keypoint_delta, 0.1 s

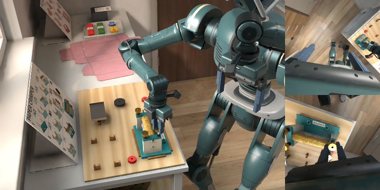R 24 925 1058, 0 100 -1, 66 0 -76, 24. L 239 587 789, 0 100 0, -66 0 75, 110. Base. Camera 1065, -2 58 81, 100 4 0

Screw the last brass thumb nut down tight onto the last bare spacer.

R500506500507500492493500508 L500500500 B500500500
